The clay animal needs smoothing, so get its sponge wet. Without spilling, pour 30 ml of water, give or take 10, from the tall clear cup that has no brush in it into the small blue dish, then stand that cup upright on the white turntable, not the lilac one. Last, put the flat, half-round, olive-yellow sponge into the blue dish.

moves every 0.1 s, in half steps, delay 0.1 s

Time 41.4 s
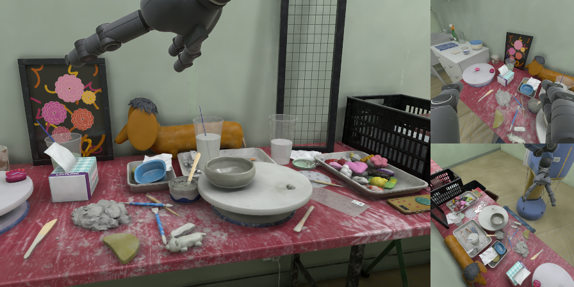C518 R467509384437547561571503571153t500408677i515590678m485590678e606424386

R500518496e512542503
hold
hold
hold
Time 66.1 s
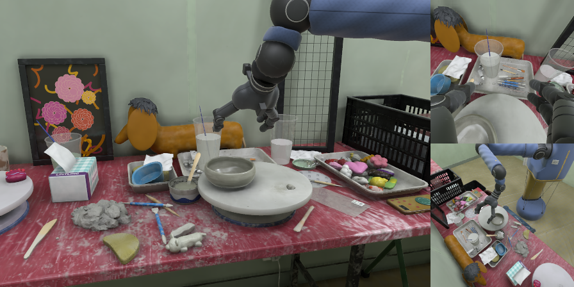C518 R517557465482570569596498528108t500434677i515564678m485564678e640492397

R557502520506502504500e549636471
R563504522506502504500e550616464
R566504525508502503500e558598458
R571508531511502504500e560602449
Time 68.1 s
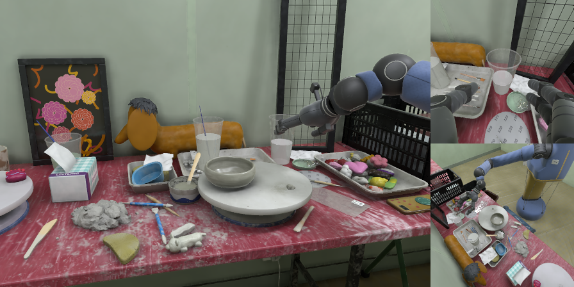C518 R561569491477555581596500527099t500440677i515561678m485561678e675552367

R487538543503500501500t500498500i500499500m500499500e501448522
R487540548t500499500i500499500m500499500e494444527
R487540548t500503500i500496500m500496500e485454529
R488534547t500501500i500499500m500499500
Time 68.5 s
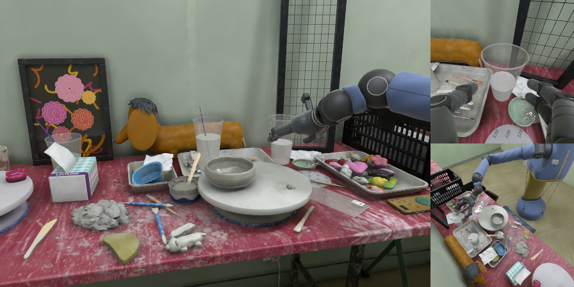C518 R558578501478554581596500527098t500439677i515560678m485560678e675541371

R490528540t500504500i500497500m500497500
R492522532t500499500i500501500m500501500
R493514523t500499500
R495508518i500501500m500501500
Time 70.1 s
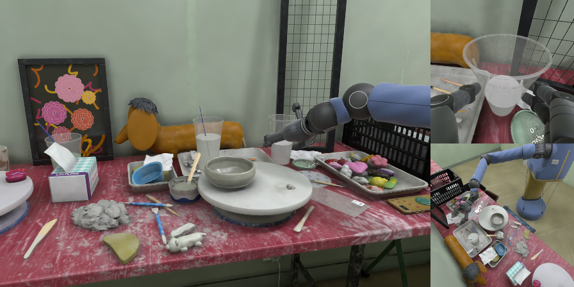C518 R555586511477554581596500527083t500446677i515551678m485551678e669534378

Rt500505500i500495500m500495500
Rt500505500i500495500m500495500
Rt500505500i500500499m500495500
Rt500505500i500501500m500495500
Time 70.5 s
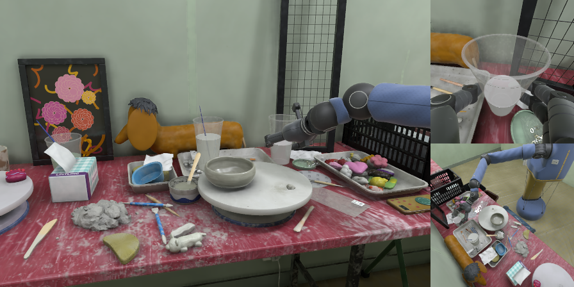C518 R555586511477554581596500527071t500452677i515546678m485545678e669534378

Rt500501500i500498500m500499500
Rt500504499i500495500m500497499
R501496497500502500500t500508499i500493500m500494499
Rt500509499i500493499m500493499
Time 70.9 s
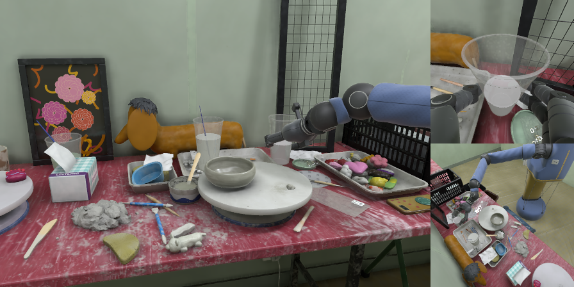C518 R555586511477554581596500527069t500453677i515545678m485544678e669534378

Rt500510499i500493499m500492499
R501492497i500492499
R501480497m500492499
R501462497
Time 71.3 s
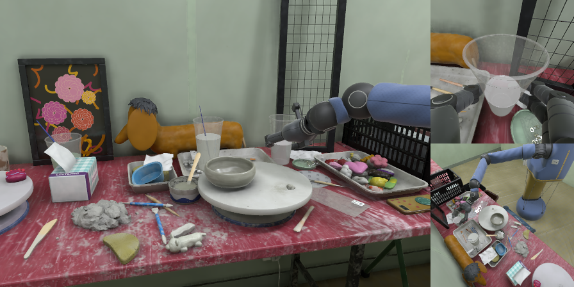C518 R556585511478554581597500526066t500455677i515543678m485543678e669534378

R500444496
R500428489
R500414476
R502412460
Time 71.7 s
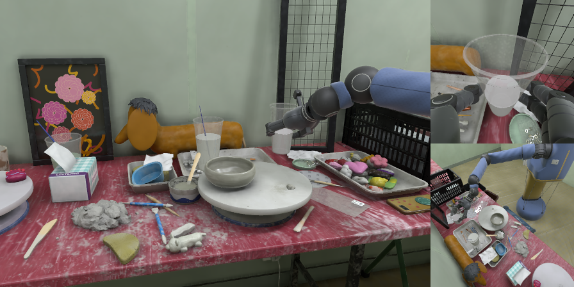C518 R555574510478554581597500526065t500455677i515543678m485542678e669534378

R500416441
R497426427
R490438419500498500500
R475450417500496500500
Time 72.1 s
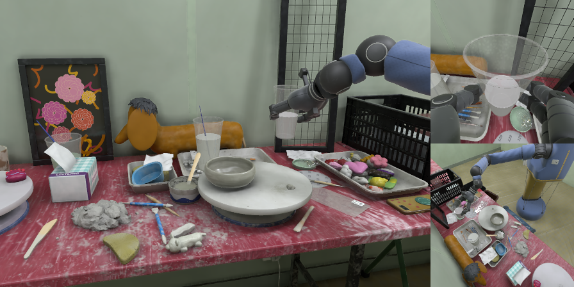C518 R555557497477554581596500526065t500455677i515543678m485542678e671537376

R457464419499494498500
R440474422499494498500e487474519
R429484427498492501500e484464523
R425488431498490501500e480466524
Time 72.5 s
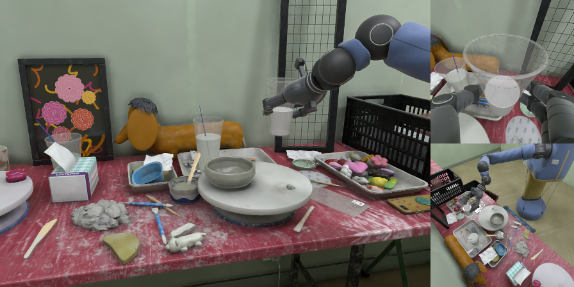C518 R547551482475553581595500530065t500455677i515543678m485542678e670536377

R426492435499490498500
R431490439499490498500
R443492447498492501500
R456492456498494501500
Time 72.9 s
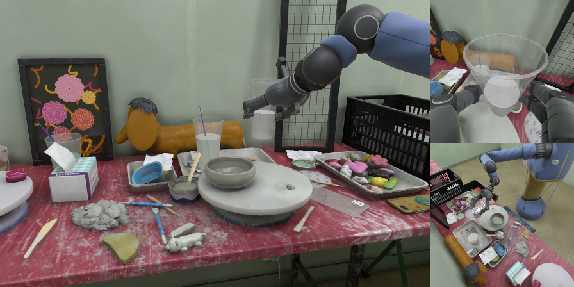C518 R532550469470554579593500536065t500455677i515543678m485542678e665528383

R469492470
R481492482500496500500
R493494490
hold
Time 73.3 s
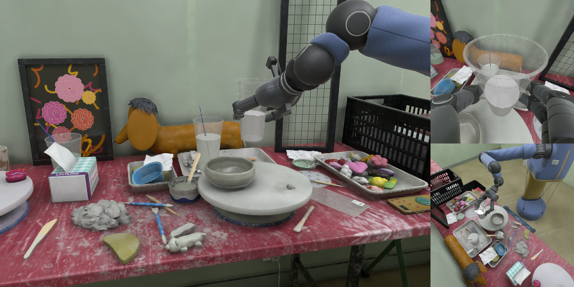C518 R524549462467554577592500539065t500455677i515542678m485542678e661523386

hold
R491496495
R479496492
R466496487
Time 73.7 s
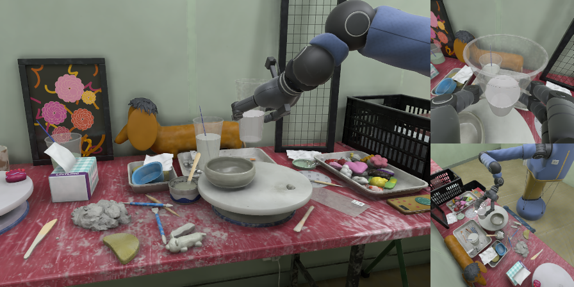C518 R523550462467554577592500540065t500455677i515543678m485542678e661523386

R454496481500498500500
R444496477
R431498474500496500500
R419498471
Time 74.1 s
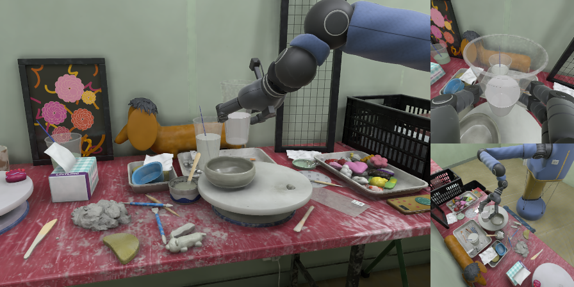C518 R512550458466554577591500540065t500455677i515543678m485542678e654513391

R412500470499496503500
R404502467498496501500
R404504467494494501500
R402504468487494501500e405426523
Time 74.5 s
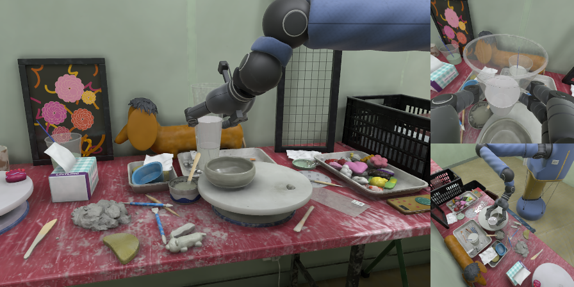C518 R492551452464554576590501543065t500455677i515542678m485542678e637494399

R408508471481494502500
R418512474476492500500t500510498i500492499m500492499
R431512479471492500500e443456504
R442510484471492500500e452458500
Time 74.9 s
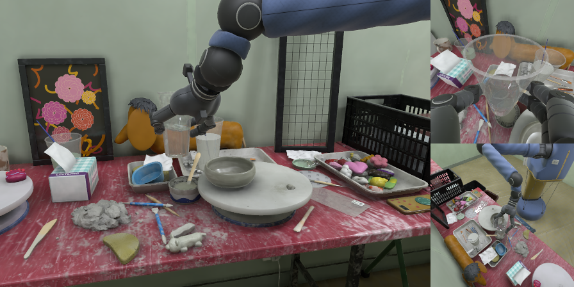C518 R475555447461563567589506546064t500456677i515542678m485542678e616478402

R446508487472492502500e456466500
R452510487472494502500e463482501
R457512487472494502500
R466516489472494502500
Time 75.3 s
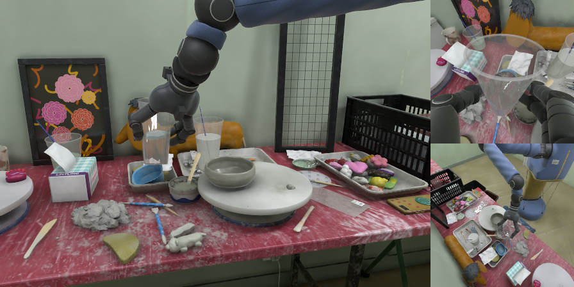C518 R462559443458576549586517547064t500456676i515542678m485542678e606470402

R471514489470494502500
R480518489470494502500e481500502
R486522489472494502500e484488498
R494522487473494503500e490488498
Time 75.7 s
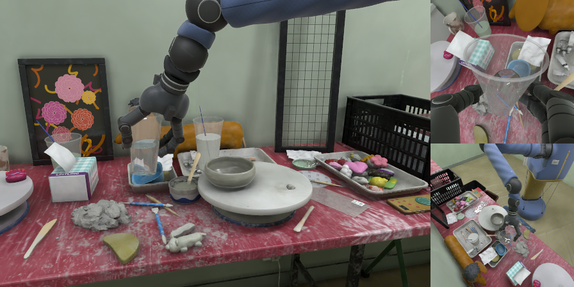C518 R456564441456585530584528546064t500456676i515542678m485542678e600469402

R500522489473494503500e491496500
R505526491473494503500e490506502
R503524492473494503500e491514504
R503522492475496503500
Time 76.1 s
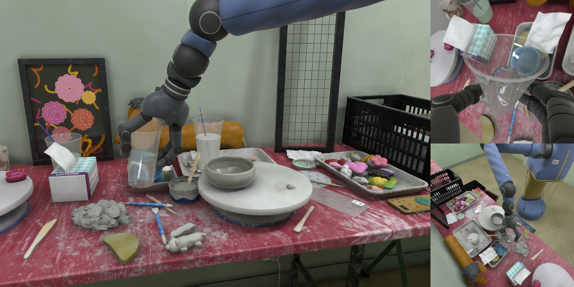C518 R455571439454588511582538542064t500456676i515542678m485542678e599467402

R503518492478498501500
R501512493481498502500e483500501
R501508493486498502500e485496500
R502504495490498502500e487502501
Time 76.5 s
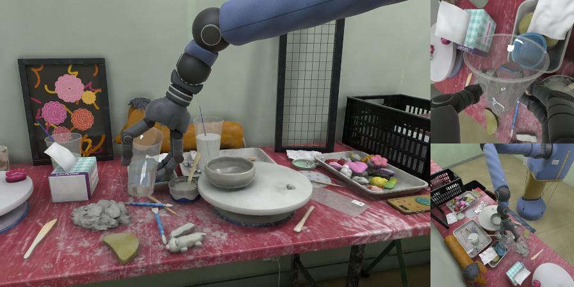C518 R455575437453588496581545537064t500456676i515542678m485542678e597468402

R503502497492498501500
R501500497494500501500
R501500497494500501500
R501498497494500501500
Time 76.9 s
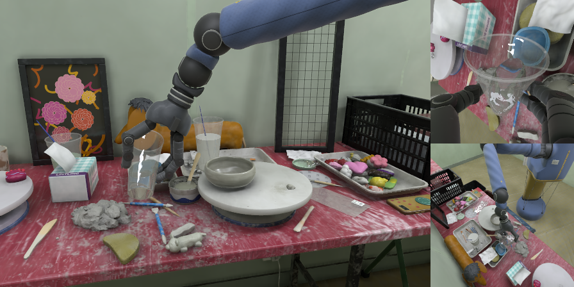C518 R455577437452587491580548535064t500456676i515542678m485542678e596468402

R501498497493500499500
R501498497493500499500
R501498497494498501500e485498500
R502498499494500501500e484492498
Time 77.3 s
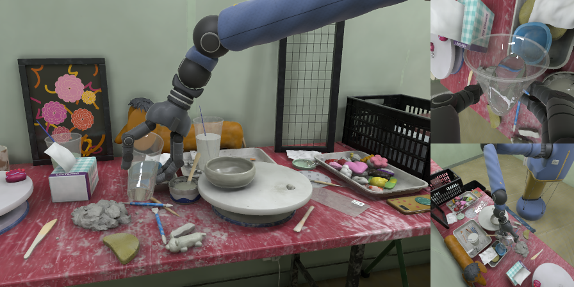C518 R455578437452587486581549533064t500456676i515542678m485542678e594469402

R502496499496500500500e484492498
R501496497496500500500e485500500
R503496497496500500500
hold
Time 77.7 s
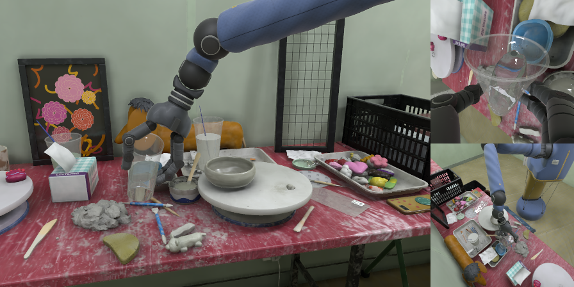C518 R455578437452586483580550531064t500456676i515542678m485542678e592467402

hold
hold
hold
hold
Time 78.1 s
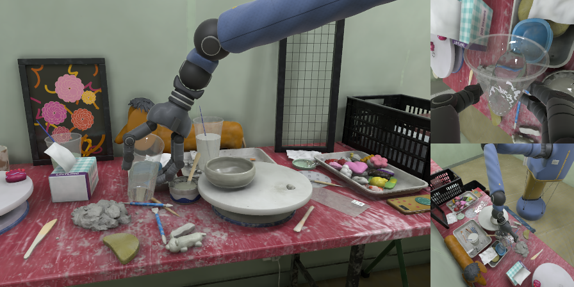C518 R456578437452586482581551531064t500456676i515542678m485542678e592467402

hold
hold
hold
hold
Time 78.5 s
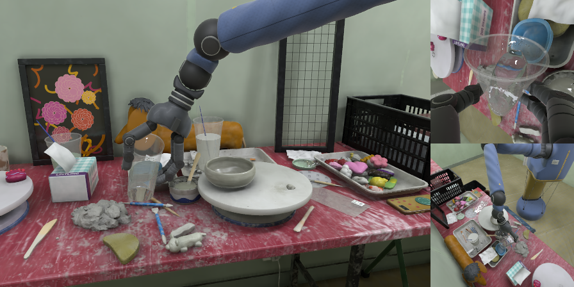C518 R456578437452586482581551531064t500456676i515542678m485542678e592467402

hold
hold
hold
hold
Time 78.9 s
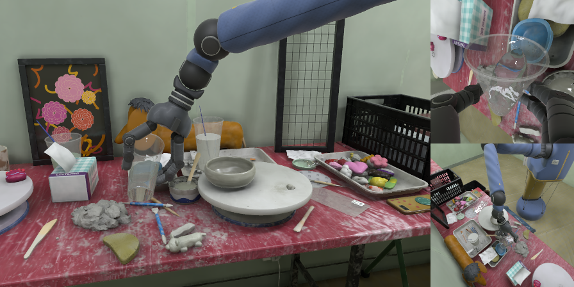C518 R456578437452586482581551531064t500456676i515542678m485542678e592467402

hold
hold
hold
hold
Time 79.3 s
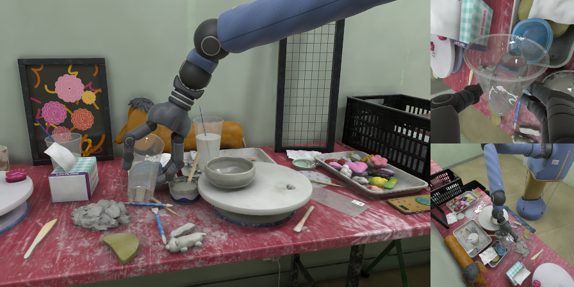C518 R456578437452586482581551531064t500456676i515542678m485542678e592467402

hold
hold
hold
hold
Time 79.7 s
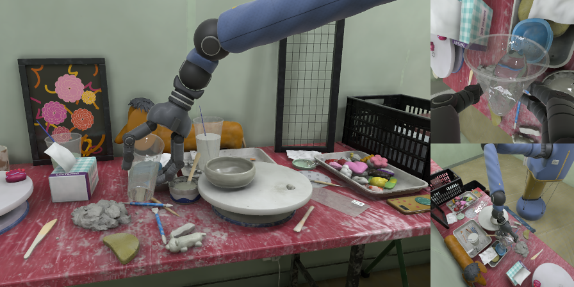C518 R456578437452586482581551531064t500456676i515542678m485542678e592467402

hold
hold
hold
hold
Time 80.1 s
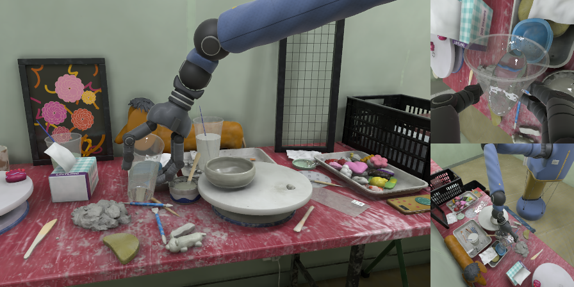C518 R456578437452586482581551531064t500456676i515542678m485542678e592467402

hold
hold
hold
hold
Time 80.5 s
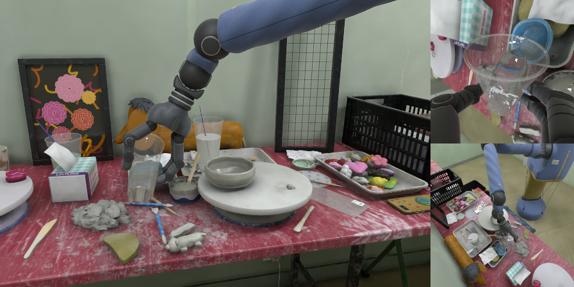C518 R456578437452586482581551531064t500456676i515542678m485542678e592467402

hold
hold
hold
hold
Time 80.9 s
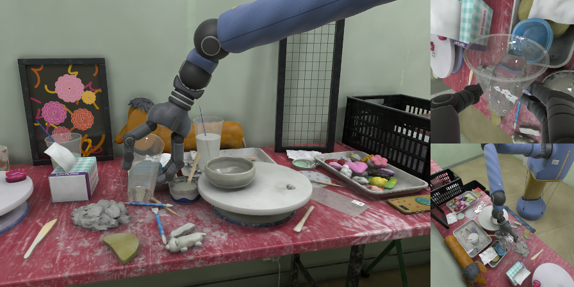C518 R456578437452586482581551531064t500456676i515542678m485542678e592467402

hold
hold
hold
hold
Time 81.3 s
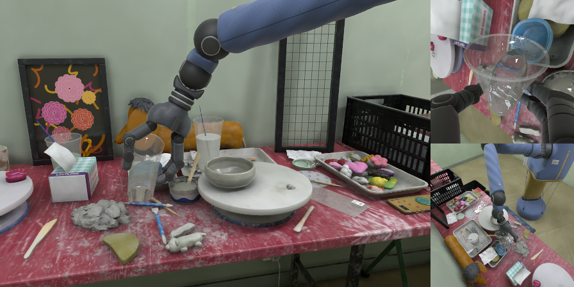C518 R456578437452586482581551531064t500456676i515542678m485542678e592467402

hold
hold
hold
hold
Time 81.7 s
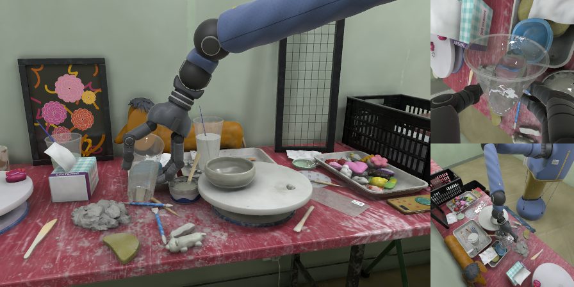C518 R456578437452586482581551531064t500456676i515542678m485542678e592467402

hold
hold
hold
hold
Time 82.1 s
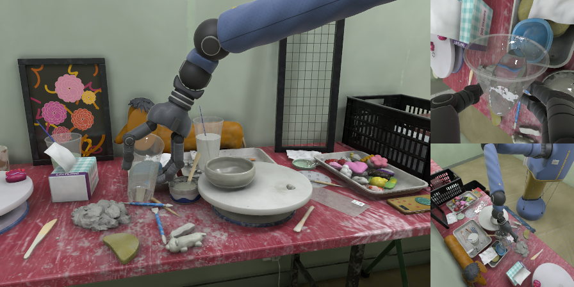C518 R456578437452586482581551531064t500456676i515542678m485542678e592467402

hold
hold
hold
hold
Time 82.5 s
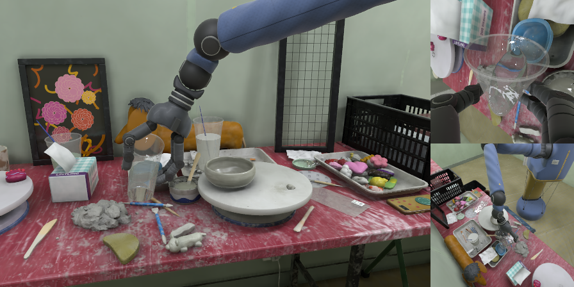C518 R456578437452586482581551531064t500456676i515542678m485542678e592467402

hold
hold
hold
hold
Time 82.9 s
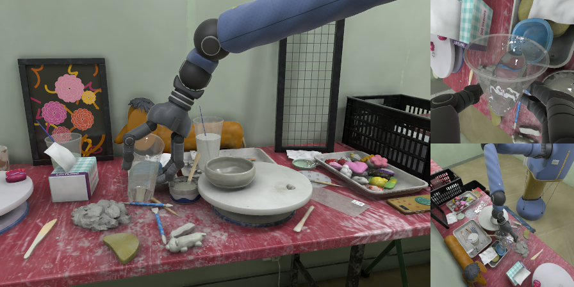C518 R456578437452586482581551531064t500456676i515542678m485542678e592467402

hold
hold
hold
hold
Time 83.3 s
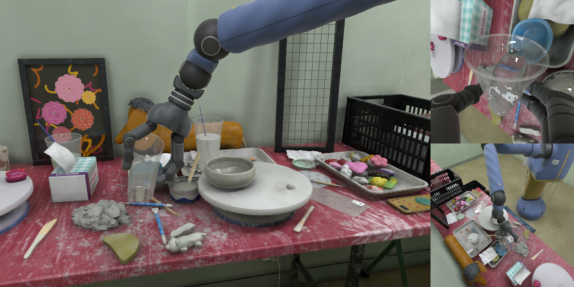C518 R456578437452586482581551531064t500456676i515542678m485542678e592467402

hold
hold
hold
hold
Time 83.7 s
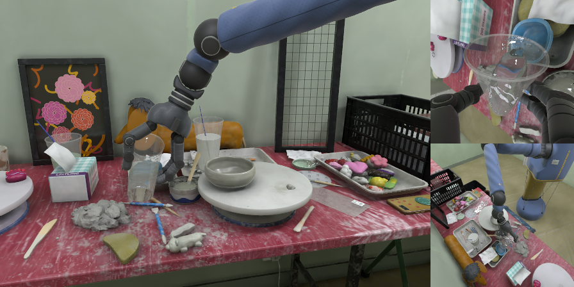C518 R456578437452586482581551531064t500456676i515542678m485542678e592467402

hold
hold
hold
hold
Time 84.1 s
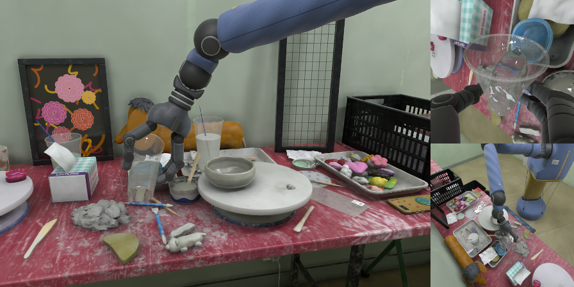C518 R456578437452586482581551531064t500456676i515542678m485542678e592467402

hold
hold
hold
hold
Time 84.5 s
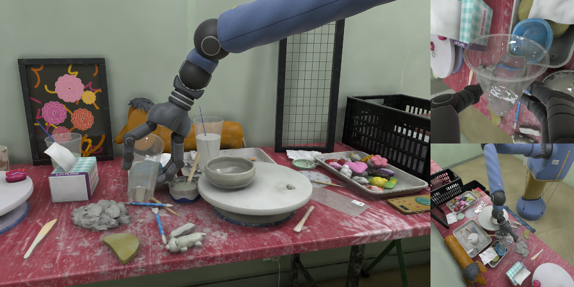C518 R456578437452586482581551531064t500456676i515542678m485542678e592467402

hold
hold
hold
hold
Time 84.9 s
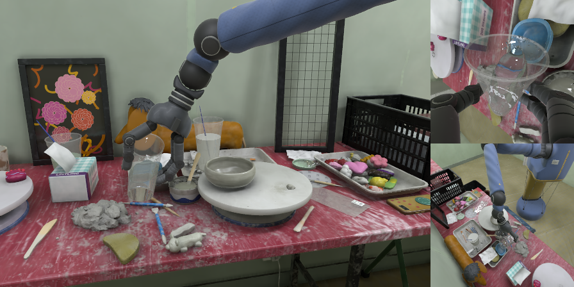C518 R456578437452586482581551531064t500456676i515542678m485542678e592467402

hold
hold
hold
hold
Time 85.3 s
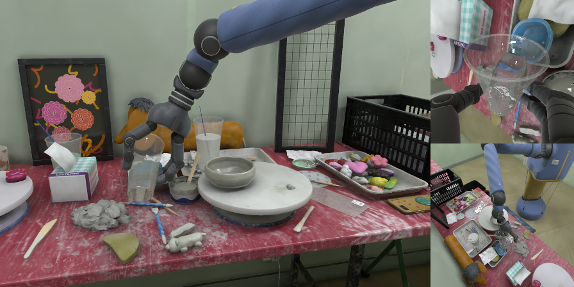C518 R456578437452586482581551531064t500456676i515542678m485542678e592467402

hold
hold
hold
hold
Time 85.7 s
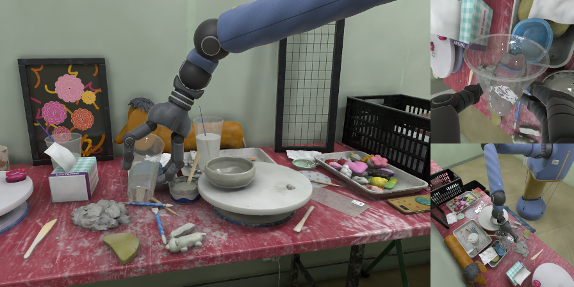C518 R456578437452586482581551531064t500456676i515542678m485542678e592467402

hold
hold
hold
hold
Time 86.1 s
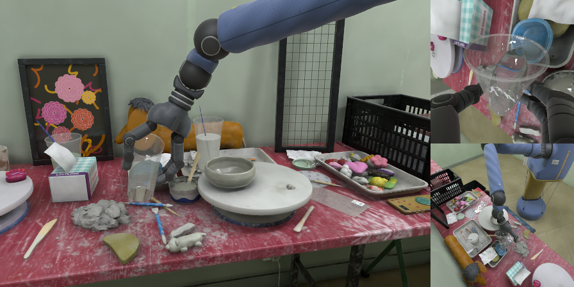C518 R456578437452586482581551531064t500456676i515542678m485542678e592467402

hold
hold
hold
hold
